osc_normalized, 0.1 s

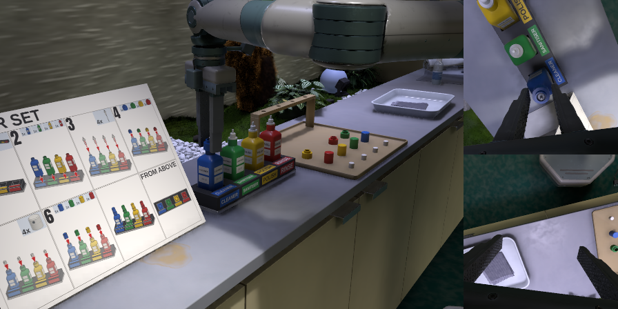R 481 -260 309, 0 0 -100, 14 99 0, 128. L 464 663 137, 0 0 -100, -99 11 0, 37. Base. Camera -354 1265 458, 74 -60 -32, -63 -78 1

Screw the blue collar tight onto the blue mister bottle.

[0.000, 0.000, 0.000, 0.000, 0.000, 0.000, -1.00, 0.000, 0.000, 0.000, 0.000, 0.001, 0.329, 0.42, 0.000, 0.000, 0.000]
